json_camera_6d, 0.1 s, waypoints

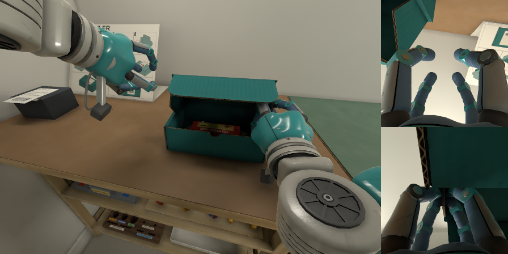R 162 -39 305, 20 -59 78, -70 -64 -31, 2, tips 0 -8 122, 6 0 123, 0 7 121, -7 0 124. L -102 -112 323, 31 -1 95, -68 69 23, 38, tips 0 26 123, 26 0 123, 0 -25 123, -25 0 123. Base. Head 13 34. Camera 257, 0 -83 -56
{"right": {"position": [0.162, -0.039, 0.305], "rotation": [-0.682, 0.492, 0.542, -0.705, -0.640, -0.306], "gripper": 0.002, "thumb": [0.000, -0.008, 0.122], "index": [0.006, 0.000, 0.123], "middle": [0.000, 0.007, 0.121], "ring": [-0.007, 0.000, 0.124]}, "left": {"position": [-0.102, -0.112, 0.323], "rotation": [0.660, 0.723, -0.204, -0.684, 0.691, 0.233], "gripper": 0.038, "thumb": [0.000, 0.026, 0.123], "index": [0.026, 0.000, 0.123], "middle": [0.000, -0.025, 0.123], "ring": [-0.025, 0.000, 0.123]}, "base": [0.000, 0.000, 0.000], "head": [0.220, 0.599]}

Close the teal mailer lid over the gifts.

{"right": {"position": [0.163, -0.038, 0.308], "rotation": [-0.672, 0.500, 0.546, -0.711, -0.642, -0.287], "gripper": 0.000, "thumb": [-0.001, 0.010, 0.109], "index": [-0.029, 0.001, 0.087], "middle": [-0.003, -0.020, 0.100], "ring": [0.031, 0.001, 0.088]}, "left": {"position": [-0.076, -0.133, 0.303], "rotation": [0.616, 0.562, -0.552, -0.705, 0.706, -0.069], "gripper": 0.040, "thumb": [0.000, 0.027, 0.123], "index": [0.027, 0.000, 0.123], "middle": [0.000, -0.026, 0.123], "ring": [-0.026, 0.000, 0.123]}, "base": [0.000, 0.000, 0.000], "head": [0.224, 0.595]}
